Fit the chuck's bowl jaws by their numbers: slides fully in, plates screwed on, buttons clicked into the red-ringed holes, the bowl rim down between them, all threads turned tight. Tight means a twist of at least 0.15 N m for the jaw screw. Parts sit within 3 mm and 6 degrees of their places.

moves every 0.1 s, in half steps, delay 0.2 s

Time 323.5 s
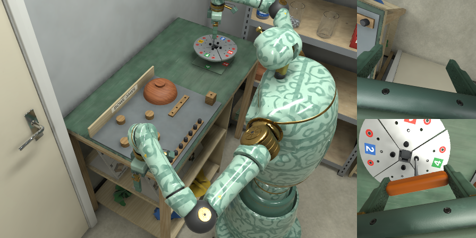C548 R552748622500600499488499401089e622708610 L479758414500600500460499408110e522731363

R495480440500474500500
R494478417500464500500
R492478403500458500500
R492482395500456500500
R492488393499456498500
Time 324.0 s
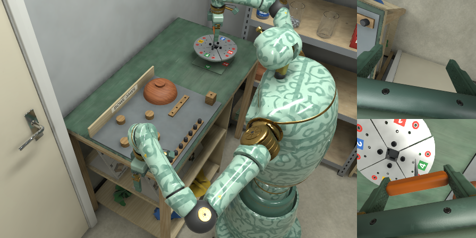C548 R551744607500600499510499400089e621706609 L479758414500600499460499408110e522731363

R492496393499454498500
R491502391497454500500
R491510391497454500500
R490518394499454498500
R492526395500454500500
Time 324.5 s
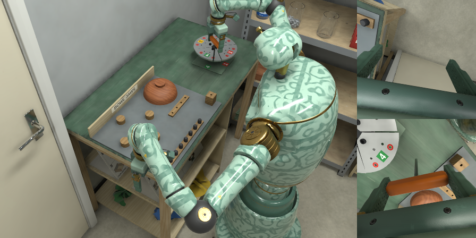C548 R549743582501600500544500410089e615702608 L479758414500600499460499408110e522731363

R492532395498454501500
R492534403497456500500
R493534413497460500500
R494528433498470501500
R497518456498480501500
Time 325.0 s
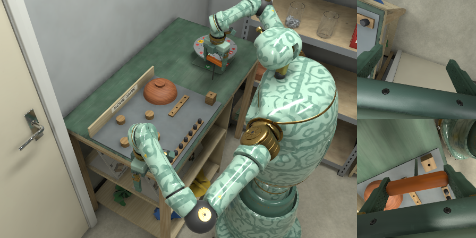C548 R547750554501600501579499438089e595702604 L479758414500600499460499408110e522731363

R498508476500490500500
R500504490500496500500
hold
hold
hold
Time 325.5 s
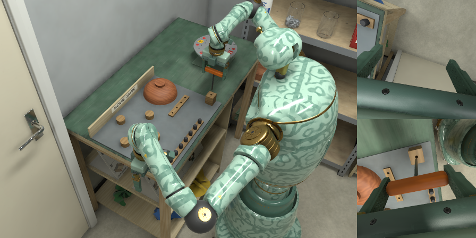C548 R547754545501600501586500449089e590702602 L479758414500600499460499408110e522731363

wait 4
R502510499
R502522499
R502528499
R502526499
R502516499
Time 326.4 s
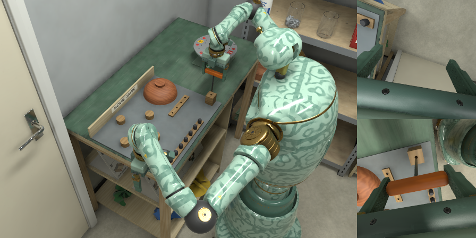C548 R547757545501600501586499449089e589705603 L479758414500600500460499408110e522731363

hold
hold
R500498500499500498500
hold
hold
